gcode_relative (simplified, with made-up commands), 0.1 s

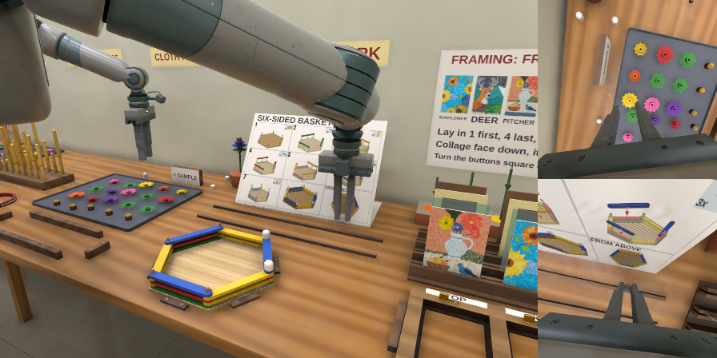R 729 -132 45, 0 0 -100, 48 -88 0, 17. L 461 532 121, -1 0 -100, -72 -69 0, 36. Base. Camera 50 -682 440, 59 74 -32, 78 -62 -1

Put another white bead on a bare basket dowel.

T1 G91 G1 X-22.6 Y10.3 Z8.2 A0.0 B0.0 C0.0 S0.3
